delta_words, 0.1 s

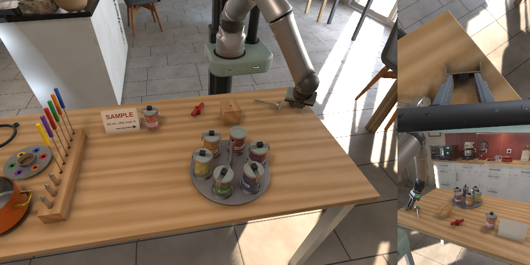R 418 650 829, 21 83 52, 93 0 -37, 37. Base. Camera 667, -1 70 71, 100 2 0

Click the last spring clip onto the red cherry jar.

R near 1 close 29 B500500500
